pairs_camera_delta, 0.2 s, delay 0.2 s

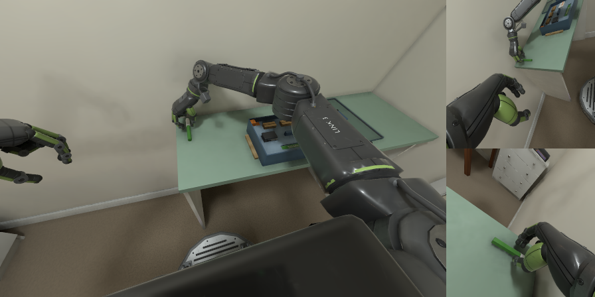R -151 -100 625, 3 61 79, -97 19 -11, 24, tips 15 27 124, 23 67 125, 7 66 125, -10 40 66, -22 39 60. L -354 37 301, 1 62 79, -47 70 -54, 37, tips 15 -21 124, 24 -73 125, 6 -73 125, -10 -40 66, -22 -39 60. Base. Head -15 52. Camera 1263, 0 -62 -79

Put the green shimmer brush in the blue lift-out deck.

R: position x=+1 y=+12 z=+14 rotation rx=+0.0 ry=+0.0 rz=-0.1 grip=+1 thumb thumb_x=+0 thumb_y=+0 thumb_z=+0 index index_x=+0 index_y=-1 index_z=+0 middle middle_x=+0 middle_y=-1 middle_z=+0 ring ring_x=+0 ring_y=+0 ring_z=+0 little little_x=+0 little_y=+0 little_z=-1 | L: position x=+0 y=+0 z=+0 grip=-1 thumb thumb_x=+0 thumb_y=+0 thumb_z=+0 index index_x=+0 index_y=+0 index_z=+0 middle middle_x=+0 middle_y=+0 middle_z=+0 ring ring_x=+0 ring_y=+0 ring_z=+0 little little_x=+0 little_y=+0 little_z=+0 | base forward=+0 left=+0 turn_left=+0.0
